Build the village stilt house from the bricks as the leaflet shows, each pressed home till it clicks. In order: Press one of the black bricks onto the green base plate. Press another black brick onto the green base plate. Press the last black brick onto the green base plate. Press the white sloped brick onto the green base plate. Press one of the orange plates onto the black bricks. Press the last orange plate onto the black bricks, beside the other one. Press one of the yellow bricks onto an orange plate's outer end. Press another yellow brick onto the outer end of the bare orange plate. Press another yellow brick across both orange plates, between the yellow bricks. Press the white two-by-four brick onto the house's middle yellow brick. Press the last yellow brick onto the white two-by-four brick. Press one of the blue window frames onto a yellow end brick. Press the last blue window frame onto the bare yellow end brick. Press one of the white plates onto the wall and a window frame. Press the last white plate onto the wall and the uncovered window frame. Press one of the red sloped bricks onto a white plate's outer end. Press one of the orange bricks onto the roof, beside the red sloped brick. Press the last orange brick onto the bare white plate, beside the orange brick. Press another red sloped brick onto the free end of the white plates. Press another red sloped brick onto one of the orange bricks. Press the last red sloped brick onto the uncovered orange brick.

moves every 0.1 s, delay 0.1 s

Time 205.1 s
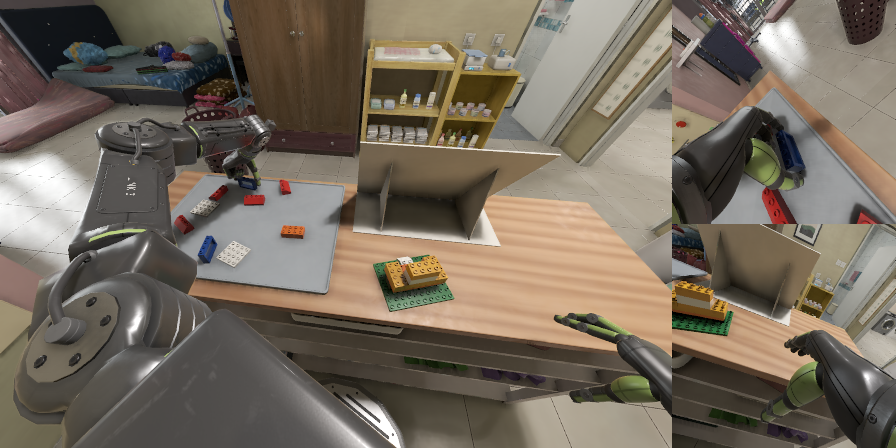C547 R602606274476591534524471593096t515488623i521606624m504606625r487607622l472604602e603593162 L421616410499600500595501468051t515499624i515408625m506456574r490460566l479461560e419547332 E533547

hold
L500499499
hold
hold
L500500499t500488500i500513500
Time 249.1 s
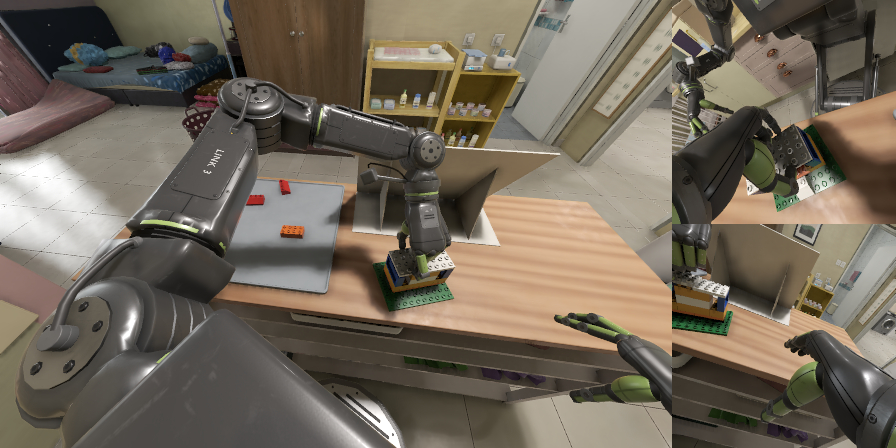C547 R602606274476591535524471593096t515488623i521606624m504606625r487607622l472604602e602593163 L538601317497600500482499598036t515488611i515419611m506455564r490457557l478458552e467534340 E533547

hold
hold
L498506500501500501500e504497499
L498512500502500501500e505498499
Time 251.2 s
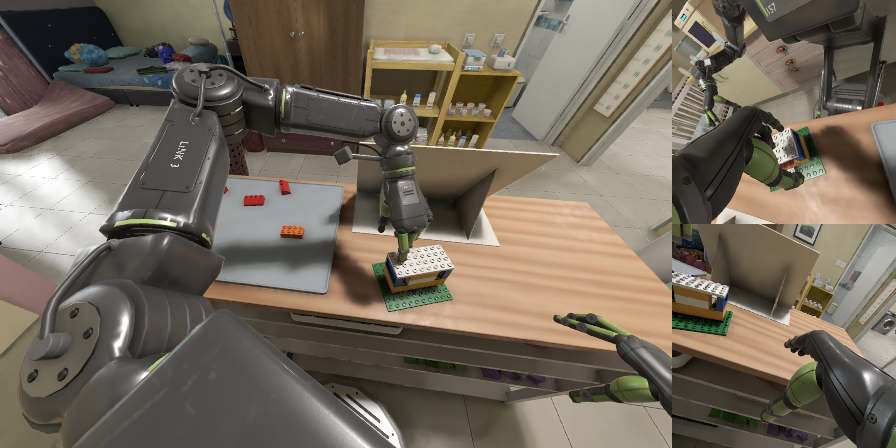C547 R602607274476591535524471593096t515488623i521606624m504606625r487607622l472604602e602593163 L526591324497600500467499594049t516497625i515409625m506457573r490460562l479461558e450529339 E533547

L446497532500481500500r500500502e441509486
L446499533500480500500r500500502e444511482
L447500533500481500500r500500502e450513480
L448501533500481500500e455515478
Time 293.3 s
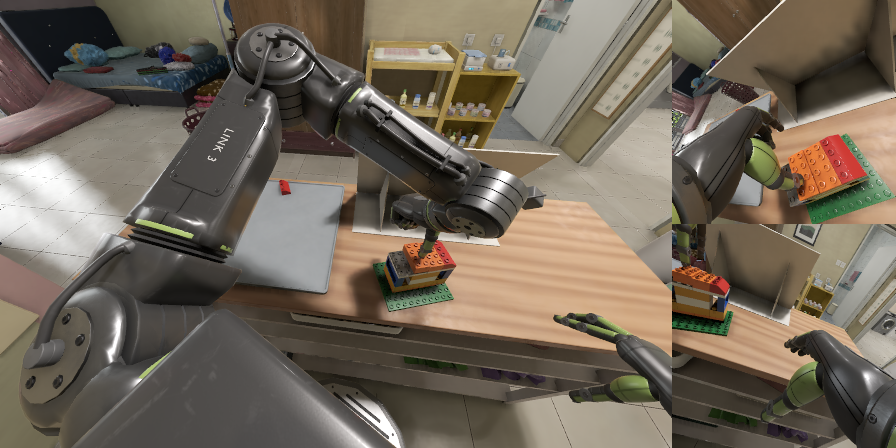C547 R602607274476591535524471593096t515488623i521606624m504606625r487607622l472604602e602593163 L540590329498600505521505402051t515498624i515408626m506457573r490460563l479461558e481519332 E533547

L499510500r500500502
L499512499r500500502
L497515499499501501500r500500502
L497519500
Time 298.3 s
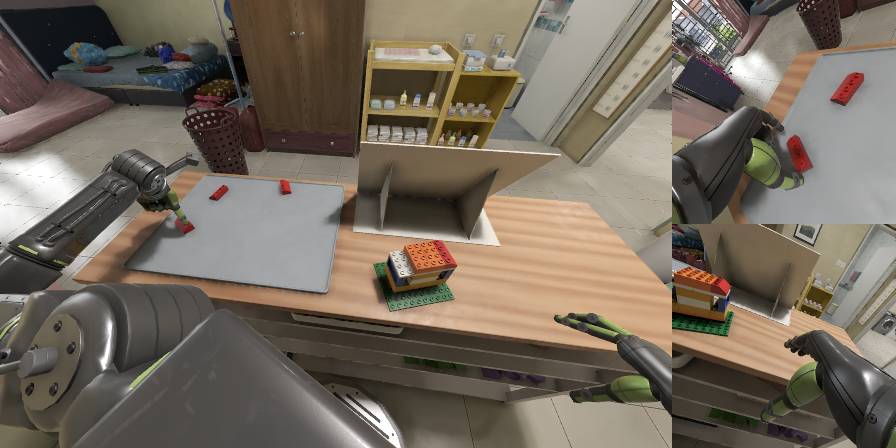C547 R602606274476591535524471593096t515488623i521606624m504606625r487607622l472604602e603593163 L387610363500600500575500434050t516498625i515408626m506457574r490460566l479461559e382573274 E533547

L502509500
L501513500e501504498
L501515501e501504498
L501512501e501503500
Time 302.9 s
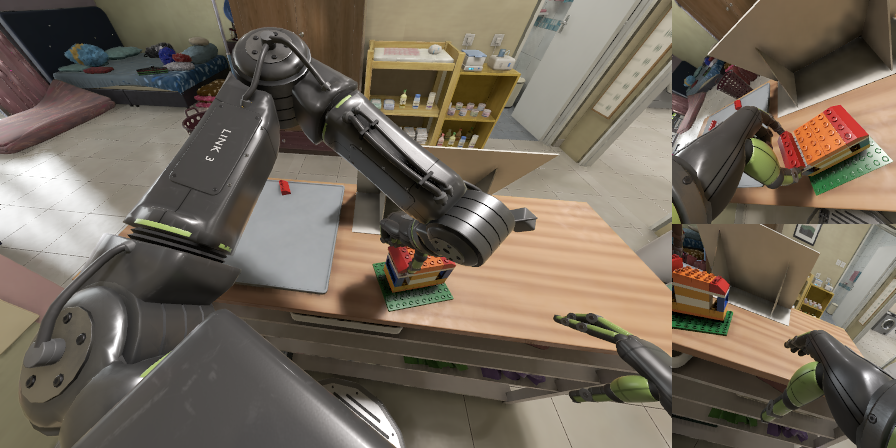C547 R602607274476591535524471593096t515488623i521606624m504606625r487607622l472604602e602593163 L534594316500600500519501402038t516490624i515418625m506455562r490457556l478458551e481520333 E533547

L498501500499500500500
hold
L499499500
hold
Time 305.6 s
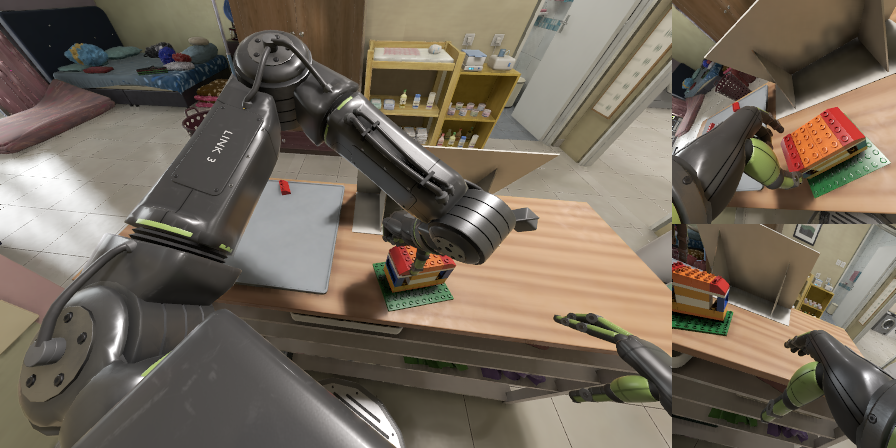C547 R602607274476591535524471593096t515488623i521606624m504606625r487607622l472604602e602593163 L535591319499600501517501401051t515499624i515408625m506456567r490459559l478460553e479520333 E533547

L492492524504500500500t500499500m500500506r500501503
L492500523503500500500m500500505r500500502l500500502
L495505515502500500500m500500503r500500502l500500502
L497507506r500500502e500501500
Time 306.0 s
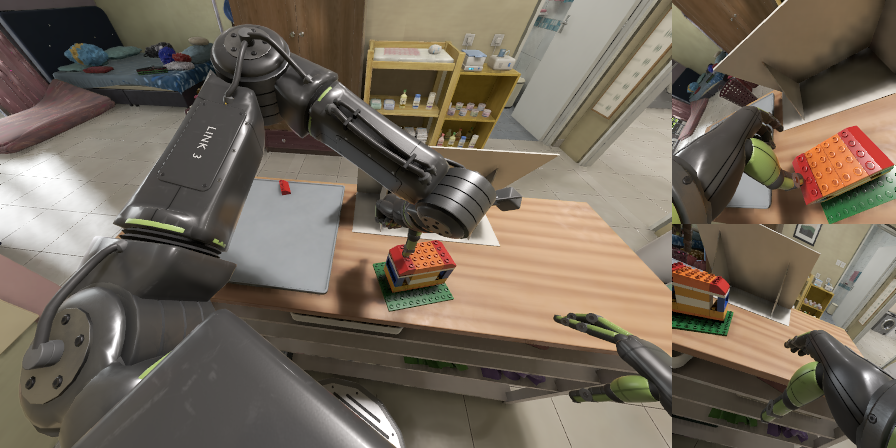C547 R602607274476591535524471593096t515488623i521606624m504606625r487607622l472604602e602593163 L533590328499600505517505402050t515498624i515408625m506457574r490459562l478460556e473520334 E533547

L499509501r500500502
L498511499500500501500r500500502l500500502
L498513499499500501500r500500502
L497517499
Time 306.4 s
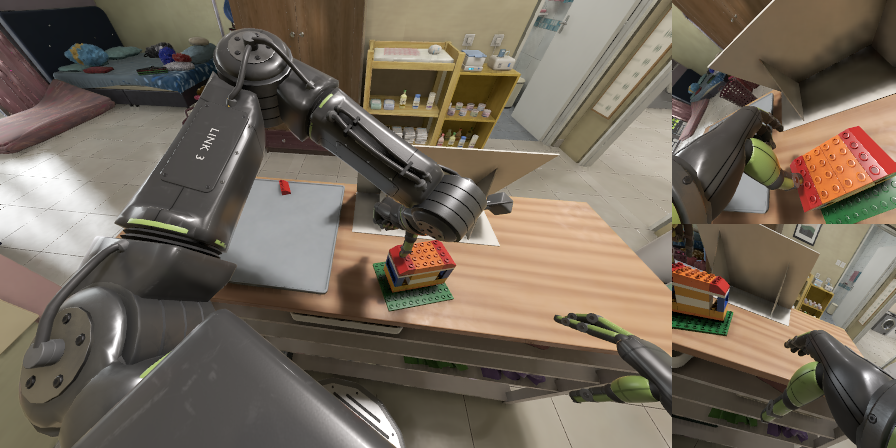C546 R602607274476591535524471593096t515488623i521606624m504606625r487607622l472604602e602593163 L533593328499600505517505402050t515497624i515408625m506457574r490459565l478461559e474521335 E533547

L497515500l501500501
hold
hold
L498498500t500501500
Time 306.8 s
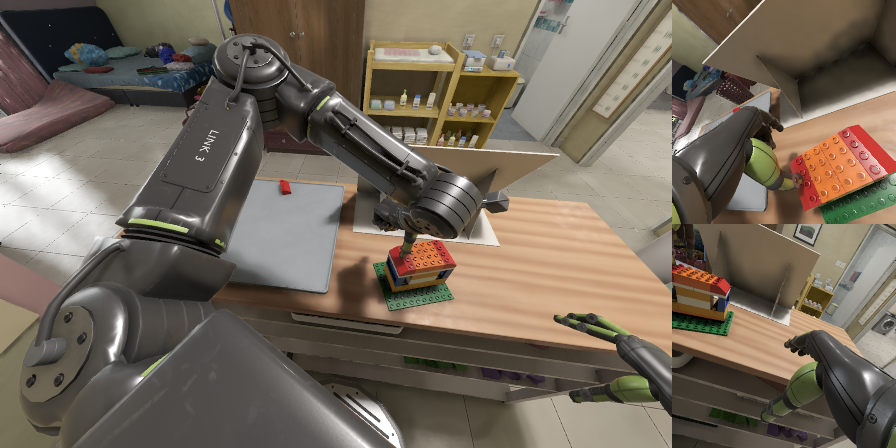C546 R602606274476591535524471593096t515488623i521606624m504606625r487607622l472604602e602593163 L533594329500600502517502401050t515497624i515408625m506457574r490459566l479461560e473522336 E533547

L497483501504500502500
L492476506t500501500
L483480511502499500500
L471486520e464494502
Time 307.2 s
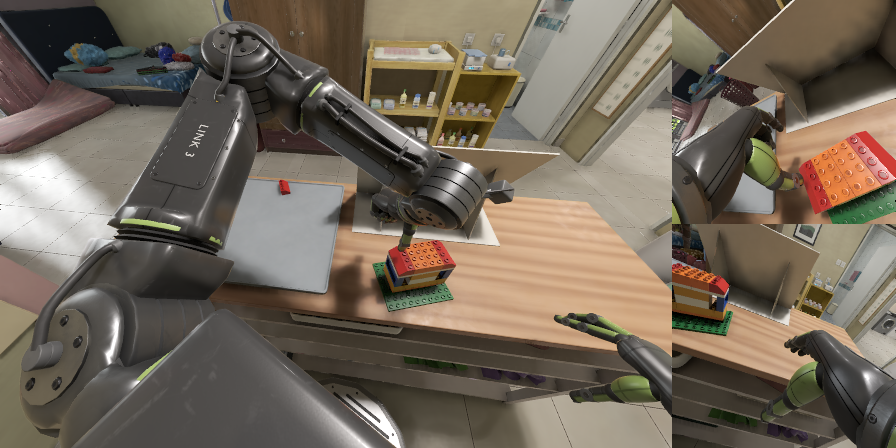C547 R602607274476591535524471593096t515488623i521606624m504606625r487607622l472604602e602593163 L529587331499600505517505402051t515498624i515408625m506457574r490459566l479461560e467518335 E533547

L462490528500498499500e452498503
L456493535e443505502
L453495539499498500500e439511499
L452498541499498500500e440515494
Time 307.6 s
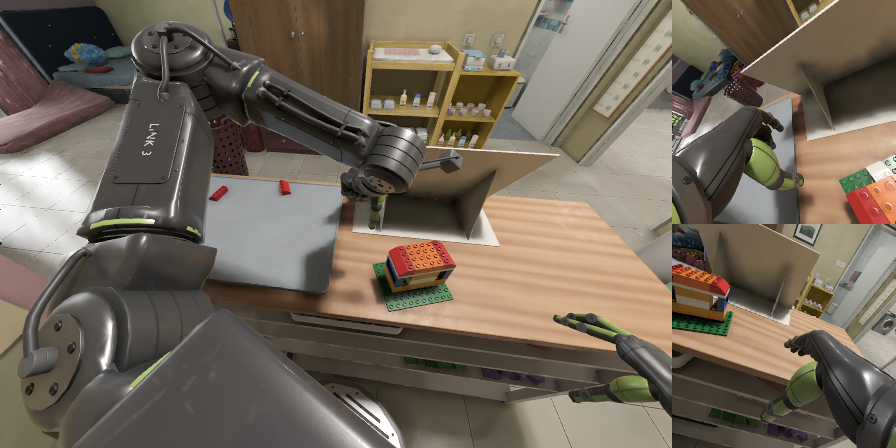C547 R602607274476591535524471593096t515488623i521606624m504606625r487607622l472604602e602593163 L511584345499600504520504402051t515498624i515408625m506457574r490459566l479461560e444520335 E533547

L452499542499498500500e443519491
L453500542500498500500e449519488
L455502543500497500500
L456504544
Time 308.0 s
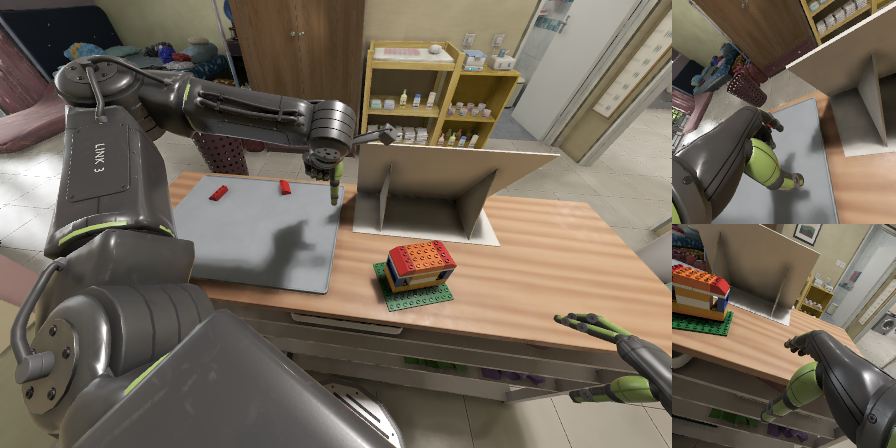C547 R602607274476591535524471593096t515488623i521606624m504606625r487607622l472604602e602593163 L491584363500600503523503403051t515498624i515408625m506457574r490459566l479461560e421528330 E533547

L456506545500498500500
L457509546500498500500
L459511546499498500500e483513491
L461514545499498500500e488509493
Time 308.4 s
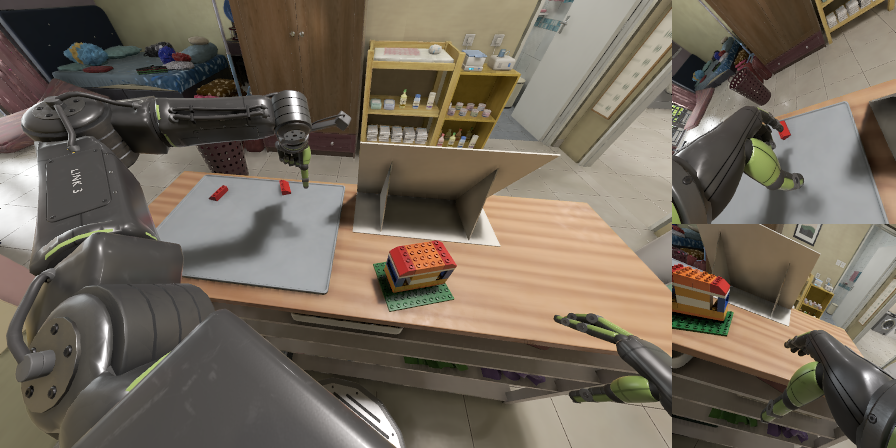C547 R602607274476591535524471593096t515488623i521606624m504606625r487607622l472604602e603593163 L473588383500600501526501403051t515498624i515408625m506457574r490459566l479461560e410537325 E533547

L463518545500498500500
L467524542501498500500
L472527538501498500500
L480530528
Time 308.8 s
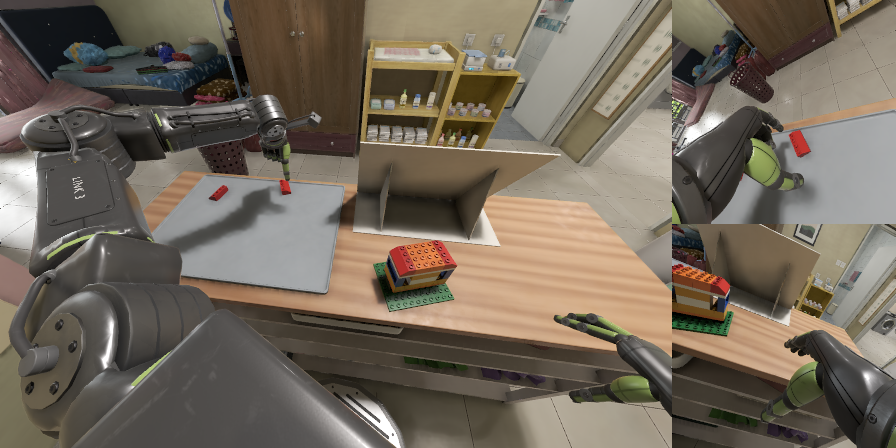C547 R602606274476591535524471593096t515488623i521606624m504606625r487607622l472604602e603593163 L457599402500600500529500404051t515498624i515408625m506457574r490459566l479461560e409540325 E533547

L488529518500499500500
L495524509
L499517504
L501508501
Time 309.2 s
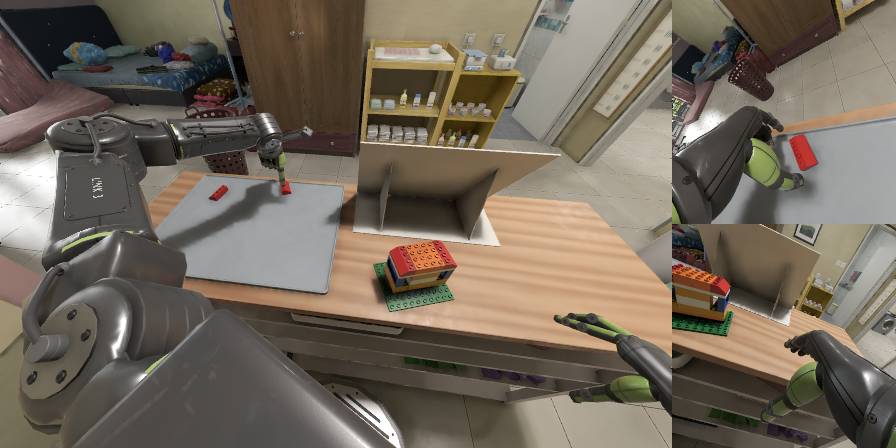C547 R602606274476591534524471593096t515488623i521606624m504606625r487607622l472604602e603593162 L453610407500600500530500404051t515498624i515408625m506457574r490459566l479461560e411543327 E533547

hold
L500499499
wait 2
L501499499
L501501500
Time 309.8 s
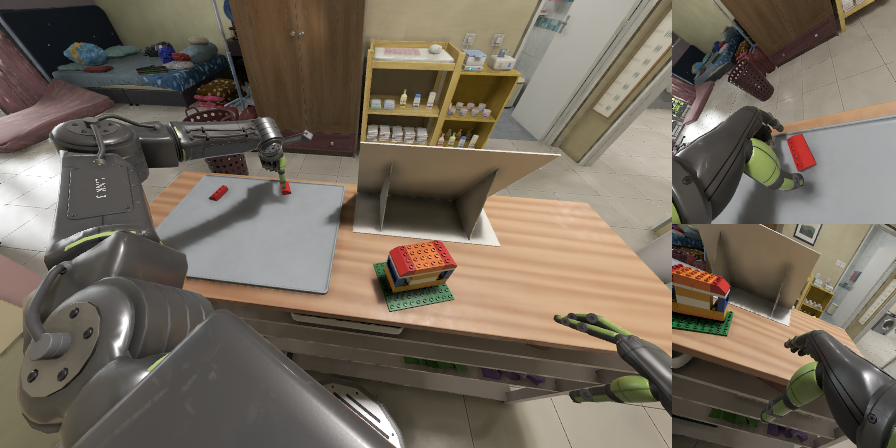C547 R602606274476591534524471593096t515488623i521606624m504606625r487607622l472604602e603593163 L454610407500600500530500404051t515498624i515408625m506457574r490459566l479461560e411543327 E533547

L501506501
L501511501
L501516501
L501515500e502507502
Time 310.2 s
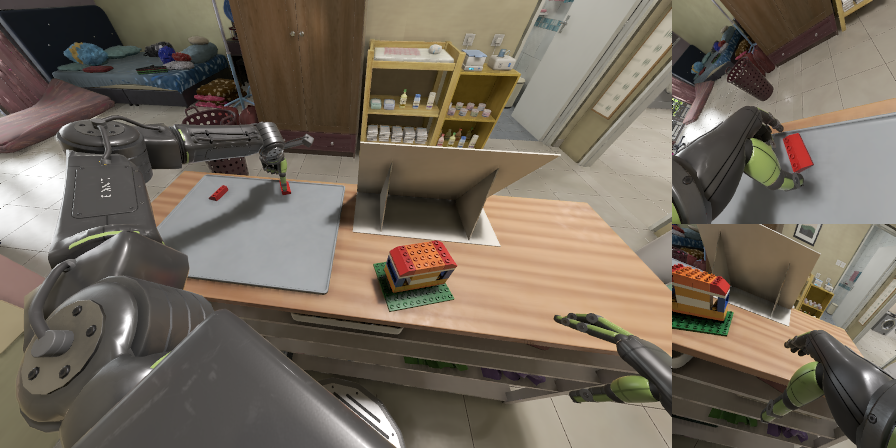C547 R602606274476591534524471593096t515488623i521606624m504606625r487607622l472604602e603593163 L454615408500600500530500405051t515498624i515408625m506457574r490459566l479461560e412544328 E533547

L501510500e499510500
L500504499e499507500
Le499501499
hold
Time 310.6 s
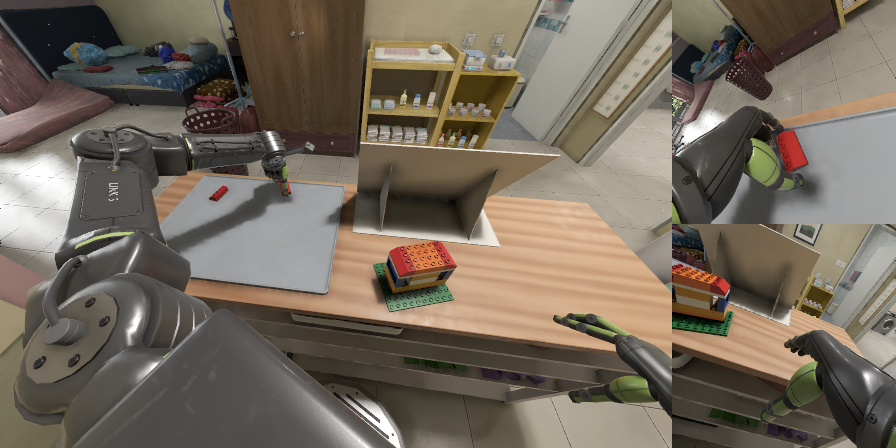C547 R602607274476591534524471593096t515488623i521606624m504606625r487607622l472604602e602593162 L454619407500600500530500405051t515498624i515408625m506457574r490459566l479461560e412547328 E533547

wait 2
L500499500
Lt500493500i500506500
L500500500t500487500i500512500
L500501499t500487500i500512500
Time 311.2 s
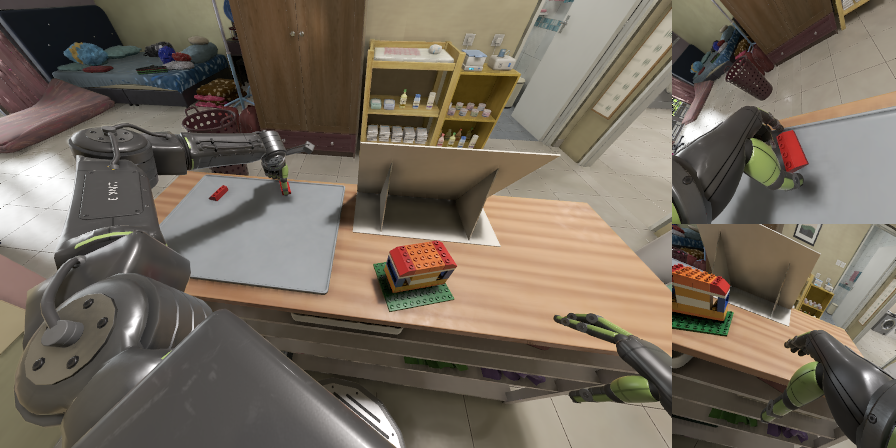C547 R602607274476591534524471593096t515488623i521606624m504606625r487607622l472604602e603593163 L454619408500600500530500404045t515495624i515412625m506457574r490459566l479461560e412547329 E533547

Lt500496500i501503500
Lt501486499i502514499m500500498r500500498l500500498
Lt502474496i503526496m500500497r500500497
L500499500t502469494i503532494m500500497l501500497
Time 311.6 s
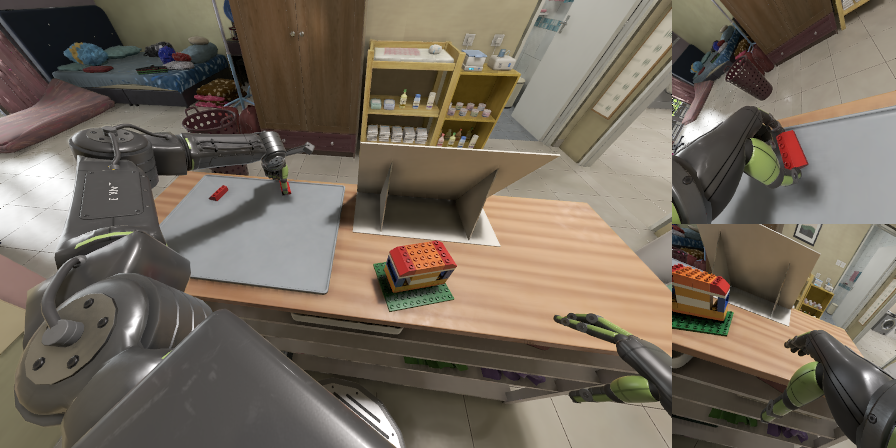C547 R602607274476591534524471593096t515488623i521606624m504606625r487607622l472604602e603593163 L454619408500600500530500405038t515489624i515416625m506456572r490459564l479461558e412547329 E533547

L500495500t502470495m500500497r500500497
L501490498t502467493i503533493m500500497r500500497l501500498
L504484491m500500497l500500498
L509481483500501500500m500500497r500500497l500500498
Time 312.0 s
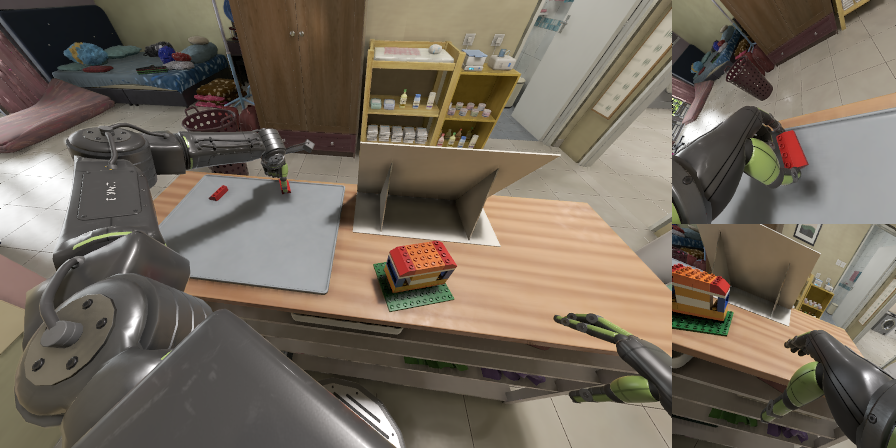C547 R602607274476591534524471593096t515488623i521606624m504606625r487607622l472604602e603593162 L455615406500600500530500404037t515489624i516417625m506456568r490459561l479461555e411546328 E533547

L517480471
L525480461500502500500m500500497r500499497l500499498
L531481452500503500500
L535481448t503469494i502532494m500500497l500499498e498493498
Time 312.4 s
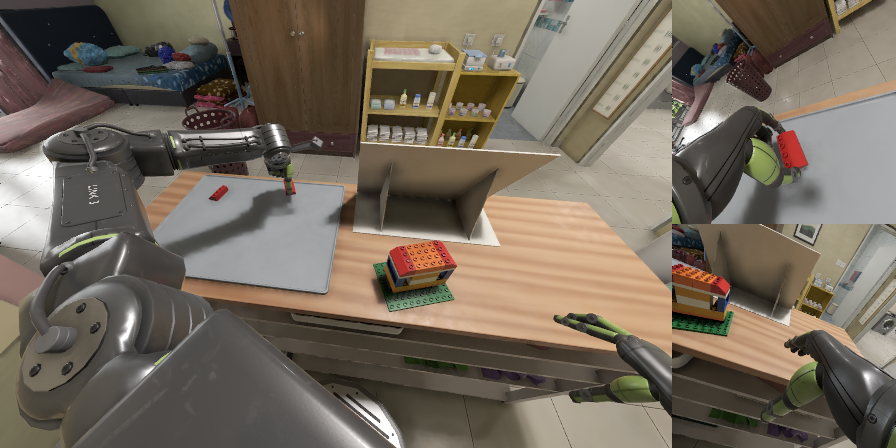C547 R602607274476591534524471593096t515488623i521606624m504606625r487607622l472604602e603593163 L465607391500600501527501404037t515489624i516417625m506456565r490459558l479460553e407546325 E533547

L538482447500502500500i502531494m500499498r499499498l500499498e507489504
L541482449499503500500
L543483449
L544483451499502500500t502470494i503530494r500499499
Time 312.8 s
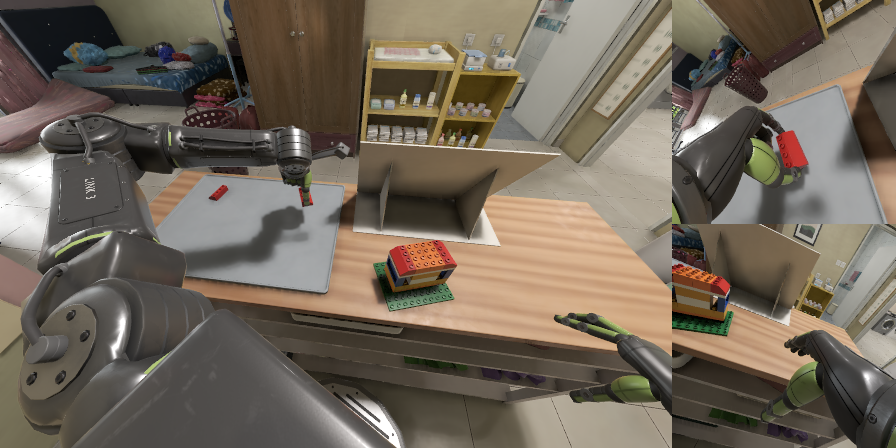C547 R602606274476591535524471593096t515488623i521606624m504606625r487607622l472604602e603593163 L482599369500600501524501403037t516489624i515417625m506455563r490458556l478459551e413541328 E533547

L546484452499502500500t502471494e541482520
L548485453499502500500e549478520
L550485455499502500500e556478518
L551486457499502500500e562479514
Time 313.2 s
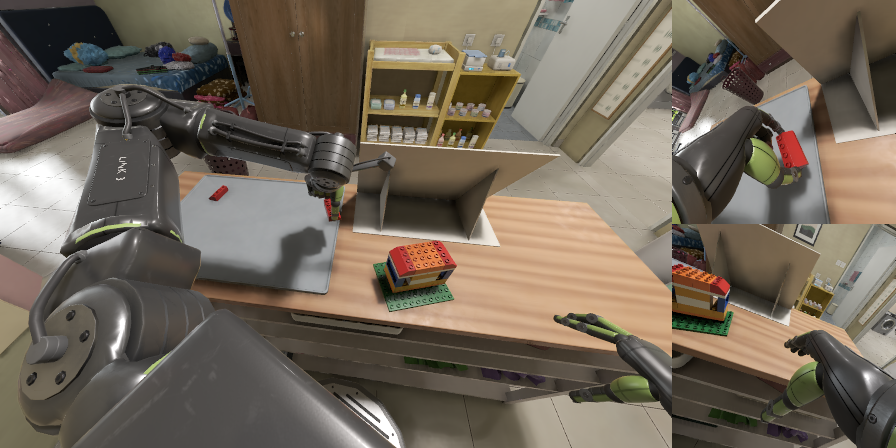C547 R602607274476591534524471593096t515488623i521606624m504606625r487607622l472604602e602593163 L502593349500600501521501402038t516489624i514417625m506455563r490457556l478459551e433532337 E533547

L553486459t501471495i503529495e568479508
L554486461499501500500e569473499
L555487464e568470490
L554489466500501500500e566471482
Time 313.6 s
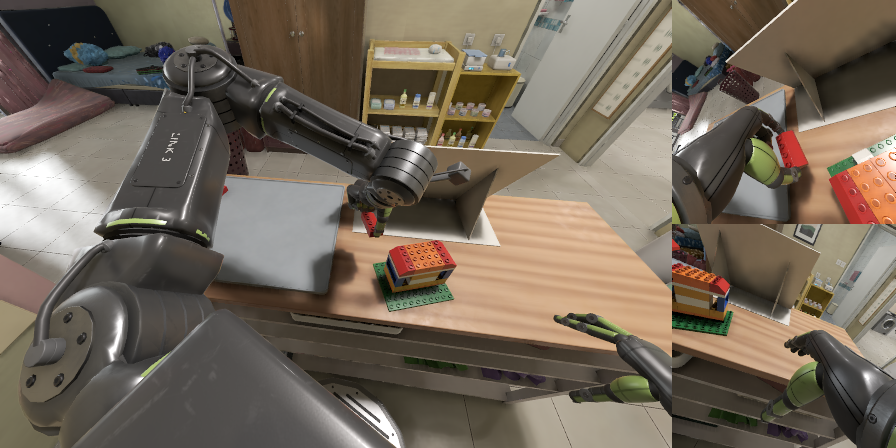C547 R602607274476591534524471593096t515488623i521606624m504606625r487607622l472604602e602593163 L526587332499600500520500402038t516489624i514417625m506455563r490457556l478459551e463521337 E533547

L552492469e559482481
L547494473500501499500e551493482
L537500480
L526506487
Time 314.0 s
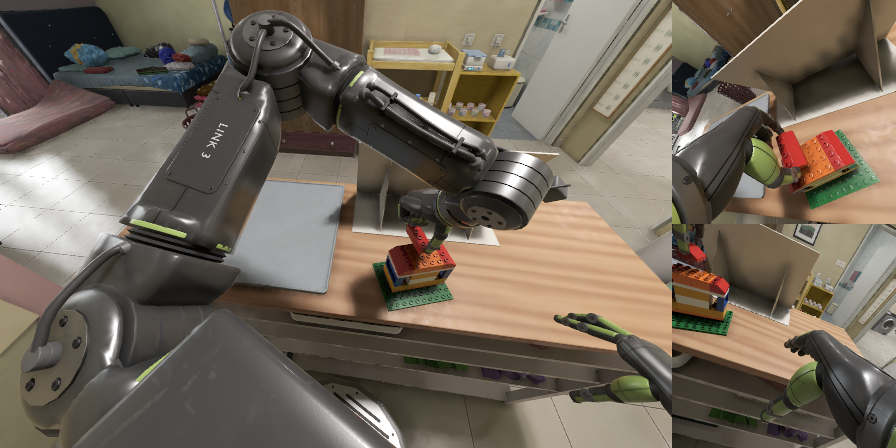C547 R602607274476591534524471593096t515488623i521606624m504606625r487607622l472604602e602593163 L546585321499600501519501402038t516489624i514417625m506455563r490457556l478459551e485517329 E533547

L513509494
L503509498
L498506500t500470494i504530494
hold
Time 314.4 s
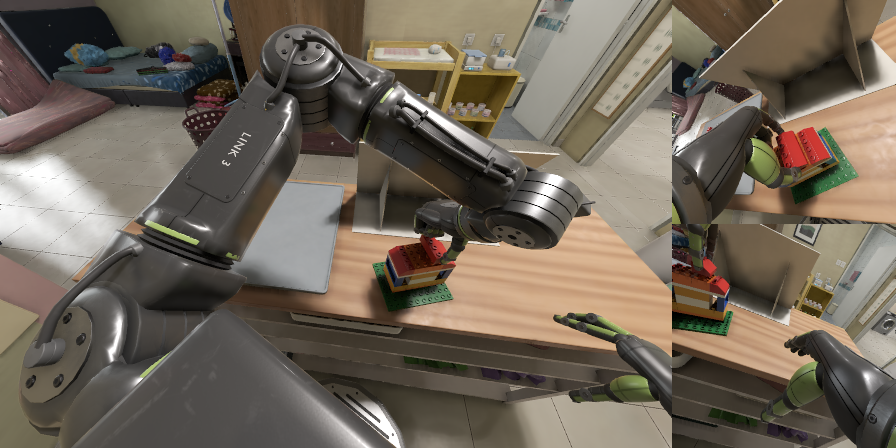C547 R602607274476591534524471593096t515488623i521606624m504606625r487607622l472604602e602593163 L550589319500600500519500402038t515489624i514417625m506455563r490457556l478459551e490519328 E533547

hold
hold
L499501500500501500500
L499503501
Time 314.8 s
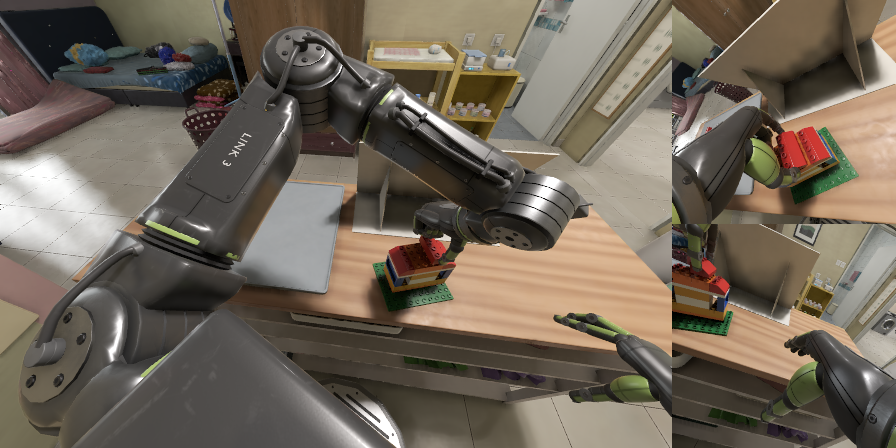C547 R602607274476591535524471593096t515488623i521606624m504606625r487607622l472604602e602593163 L550589319500600500518500402038t514489624i514417625m506455563r490457556l478459551e490519328 E533547

L499504501500501500500
L499504500
hold
hold
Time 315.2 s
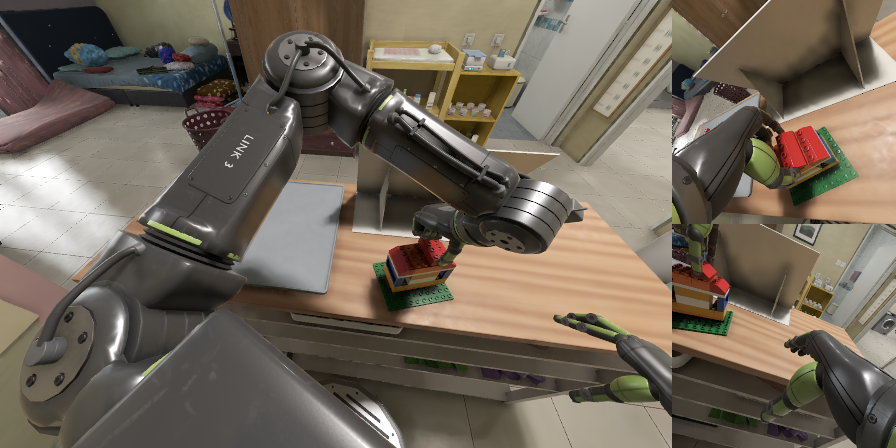C547 R602607274476591535524471593096t515488623i521606624m504606625r487607622l472604602e602593163 L550591319500600501517501402038t514489624i514417625m506455563r490457556l478459551e490520329 E533547

L499501500t501478497i503523497
Lt500492500i501508500
Lt500501500i500499500
L499499499t500503500i500497500
L499492499t500505500i500495500
L499485501t500510500i500491500m500501505r500500503l500500503
L498482511501499500500t501507500i501493500m500500506r500501503l500501503
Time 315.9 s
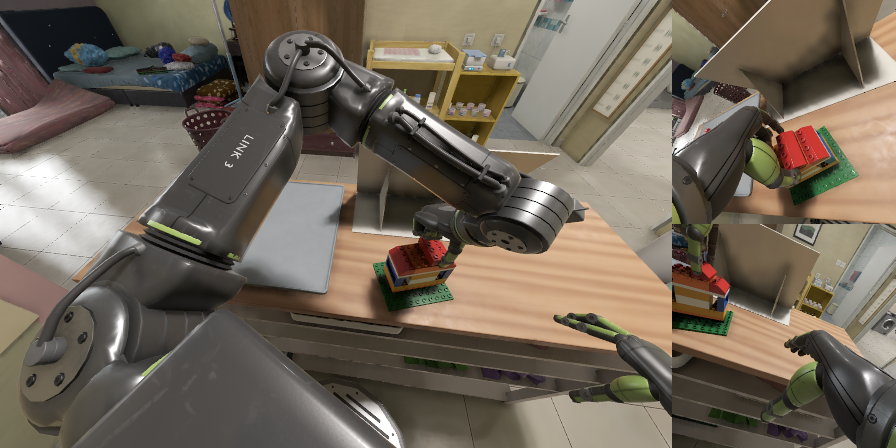C547 R602607274476591535524471593096t515488623i521606624m504606625r487607622l472604602e602593163 L550589319500600500517500401045t514494624i514412625m506456563r490457556l478459551e489519328 E533547

L496484520503499500500t501503500i501498500m500500506r500502507l501502506
L496492525504500500500i501502500m500500506r500501503
L496500525504500501500t500499500m500501505r500500502l500500503e493498502
L497505516r500500502l500500502
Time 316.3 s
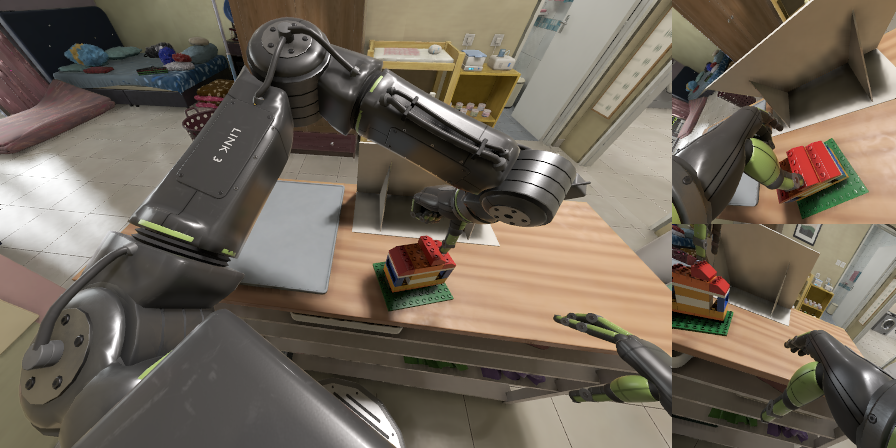C547 R602607274476591535524471593096t515488623i521606624m504606625r487607622l472604602e602593163 L549585328499600504518504402051t515499624i515408625m506456572r490459562l479461557e485517329 E533547

L498506506m500500502
L498509501r500500502
L498512499500501500500r500500502l500500501
L498513499499501501500
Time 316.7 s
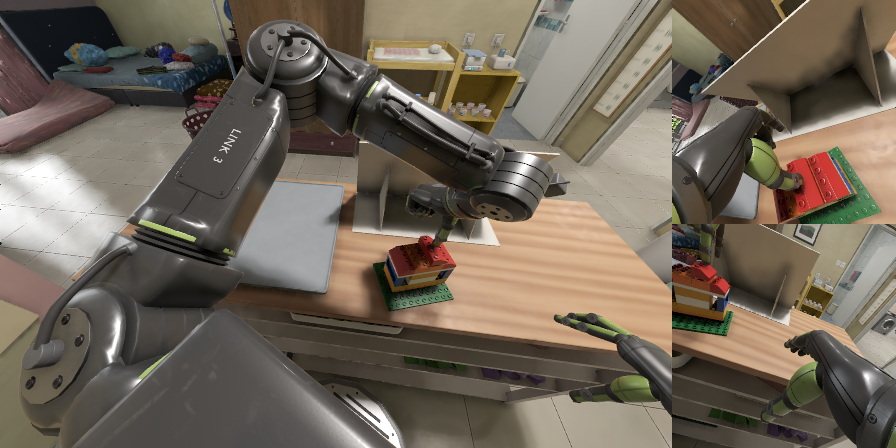C547 R602606274476591535524471593096t515488623i521606624m504606625r487607622l472604602e602593163 L549588331499600506518506402051t514498624i515408625m506457574r490459564l478461559e485519330 E533547

L497517499
L498516499t501499500r500501501
hold
L498514499
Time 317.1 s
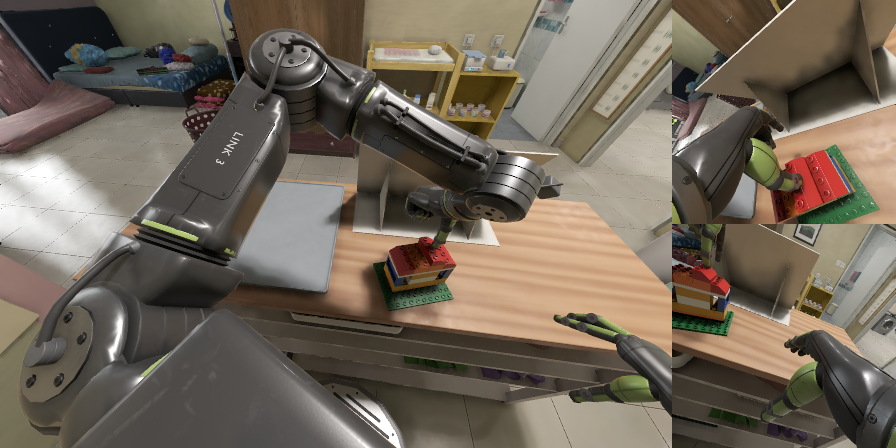C546 R602606274476591535524471593096t515488623i521606624m504606625r487607622l472604602e602593163 L549589331499600503518503402050t514498624i515408625m506456574r490460566l478461559e485520331 E533547

hold
L498511499
L498497499504500501500t502500501
L498483500
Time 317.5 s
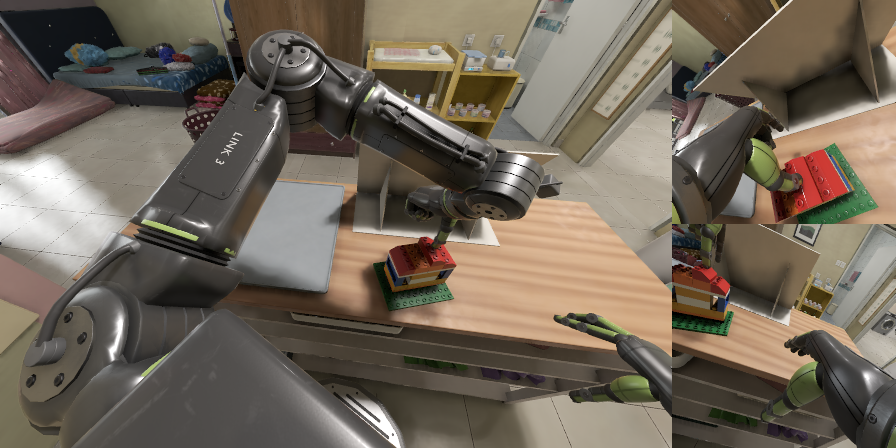C546 R602606274476591535524471593096t515488623i521606624m504606625r487607622l472604602e602593163 L549589331499600502517502402050t515498624i515408625m506456574r490460566l478461559e485520331 E533547

L491477504
L479481507502501500500t499500500e478486502
L465488512501503499500t499500500
L455492516500504500500
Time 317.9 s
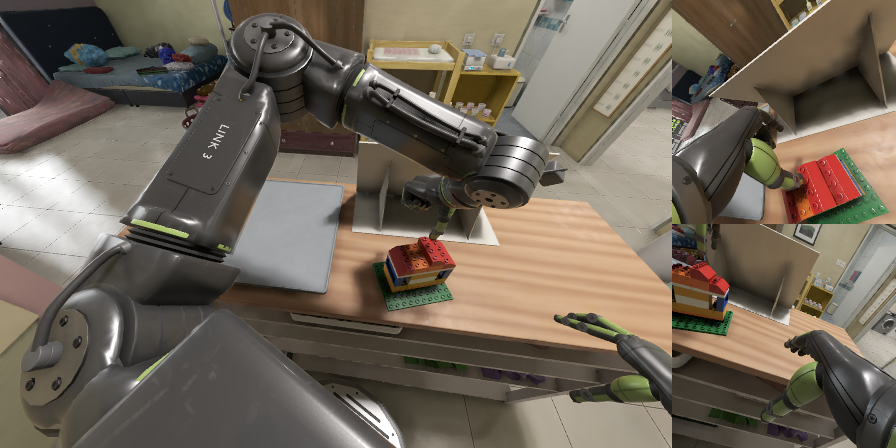C547 R602607274476591535524471593096t515488623i521606624m504606625r487607622l472604602e602593163 L543582333499600505516505401050t515498625i515408625m506457574r490460566l478461559e474515332 E533547

L447494520500504500500
L443495522500505500500e433503505
L442496523500505500500e428508500
L441497523499505500500e427515494
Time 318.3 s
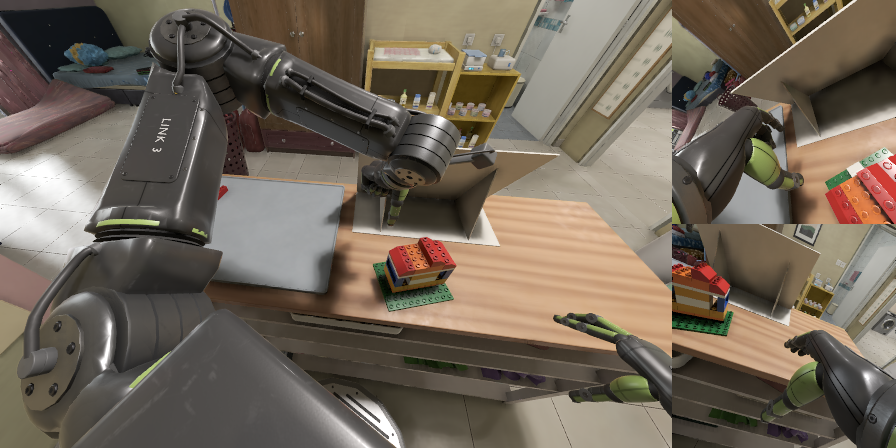C547 R602607274476591535524471593096t515488623i521606624m504606625r487607622l472604602e602593163 L523580341500600505510505401051t515498625i515408625m506456574r490460566l478461559e454516334 E533547

L441499524499505500500e426522489
L441499524500505501500e428528483
L441500525500505501500e433534476
L442501525499505500500e437539470
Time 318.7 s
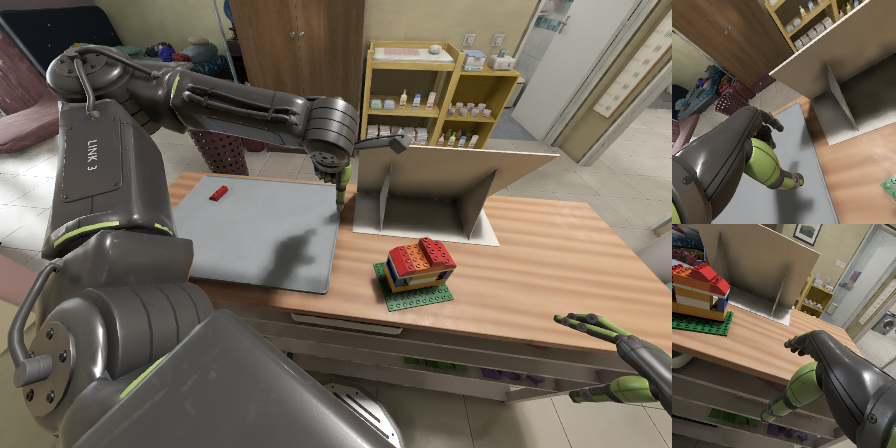C547 R602607274476591535524471593096t515488623i521606624m504606625r487607622l472604602e602593163 L495579352500600504501504400051t515498625i515408625m506456574r490460566l478461559e415529327 E533547

L442501525499505500500
L442502526500505501500
L443504527500505501500
L444505527499505501500
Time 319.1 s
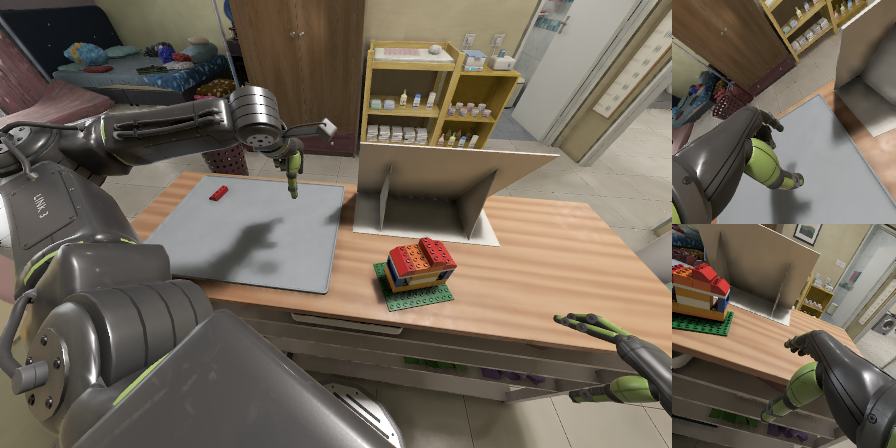C547 R602607274476591535524471593096t515488623i521606624m504606625r487607622l472604602e603593163 L470580364501600503493503400051t515498625i515408625m506456574r490460566l478461559e394548312 E533547

L444506527500505501500
L445507527500505501500e486529475
L445508528500505501500e491525480
L446509529500506501500e495518486
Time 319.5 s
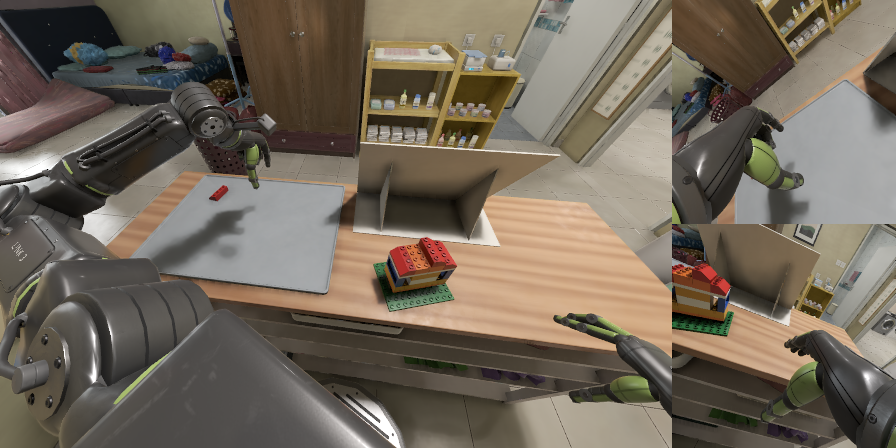C547 R602606274476591535524471593096t515488623i521606624m504606625r487607622l472604602e603593163 L446583376501600502486502401051t515498625i515408625m506456574r490460566l478461559e388560301 E533547

L447511529500506501500
L447515529499505501500
L448517528500505501500
L451520528500506501500e502499504
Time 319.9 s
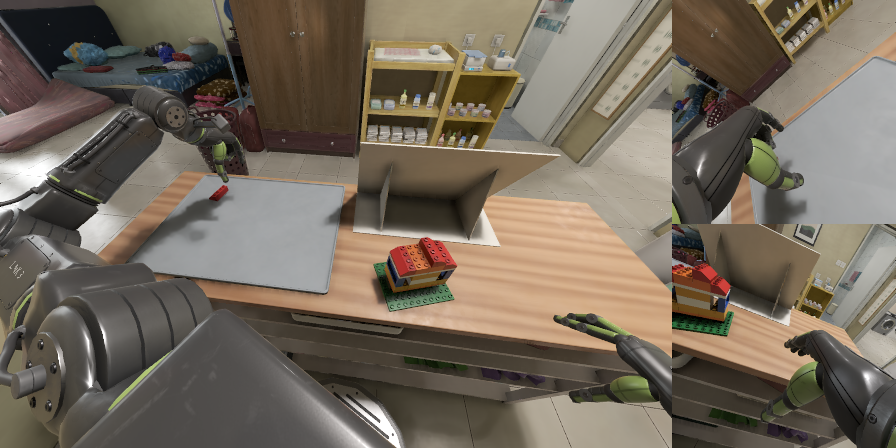C547 R602607274476591535524471593096t515488623i521606624m504606625r487607622l472604602e603593163 L422589388501600500478500403051t515498625i515408625m506456574r490460566l478461559e387562298 E533547

L455526526500505501500
L461530524500504500500
L471531518500503501500
L482529512501502501500
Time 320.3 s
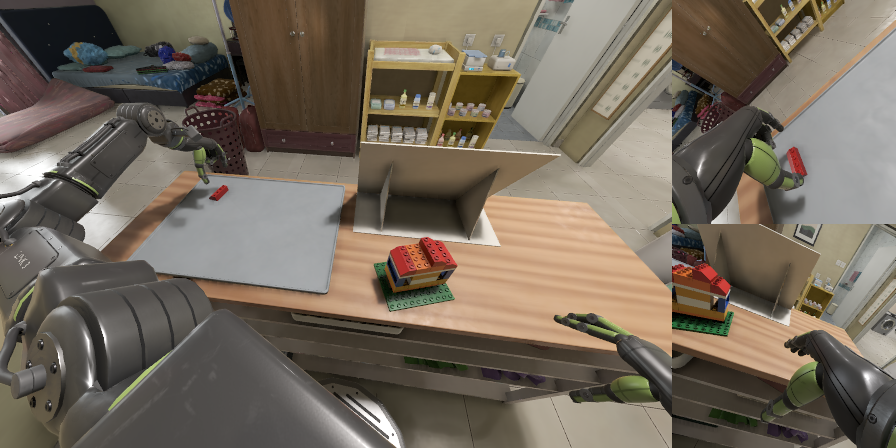C547 R602606274476591535524471593096t515488623i521606624m504606625r487607622l472604602e603593163 L403601399501600499471500404051t515498625i515408625m506456574r490460566l478461559e389559303 E533547

L492524506e502492506
L497517502e500491503
L500509500e500494502
Le500499501
